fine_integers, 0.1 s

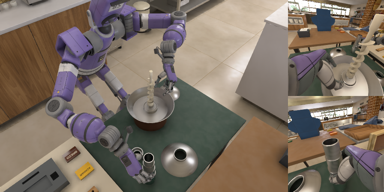R 710 -352 103, 41 53 -74, 79 -62 0, 47, tips 16 17 124, 21 78 125, 4 80 125, -13 77 122. L 511 -15 180, -18 -57 -80, -98 20 8, 34, tips 15 -13 124, 15 -80 125, 6 -44 74, -10 -40 65. Base. Camera 946 -652 977, -44 51 -74, 77 64 -1
71044,-35221,10280,-24029,-11695,-9221,4690,1551,1721,12417,2111,7786,12537,374,8036,12519,-1253,7706,12174,51131,-1463,18012,16527,-19622,4476,3356,1506,-1313,12378,1481,-7964,12517,642,-4374,7417,-1003,-4006,6549,0,0,0

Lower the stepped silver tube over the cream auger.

71049,-35253,10293,-24028,-11688,-9221,3123,1953,5909,10917,2013,5182,11885,424,6532,12168,-1240,6960,12075,51139,-1474,18010,16528,-19623,4475,3315,1493,-1318,12378,1474,-7923,12517,643,-4376,7428,-1001,-4006,6560,-6,18,-1
